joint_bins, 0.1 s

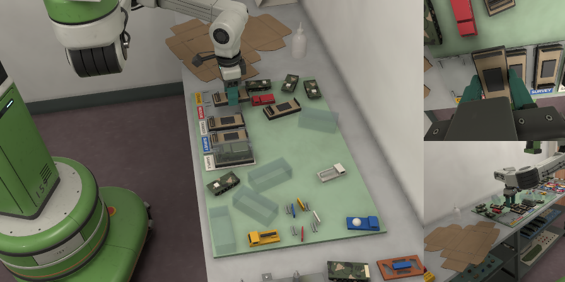R joints -110 84 103 119 -78 -81 -34, 553 270 87, 1 0 -100, 40 -92 0, 47. Torso joints 313. Base. Camera 802 -723 935, -22 67 -71, 97 23 -8

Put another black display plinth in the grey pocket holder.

123 125 133 127 133 131 134 104 128 128 128 128
